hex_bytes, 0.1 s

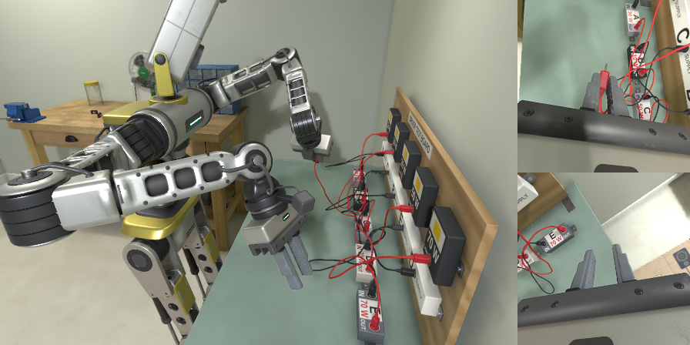R 59 391 403, 39 88 -27, -57 0 -82, 27. L 174 410 926, 31 74 60, 89 0 -46, 12. Base. Camera 1474, -1 44 90, 100 3 0

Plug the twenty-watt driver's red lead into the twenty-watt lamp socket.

800800800800800800C1880C8787B676A7F78B7FFF800800800
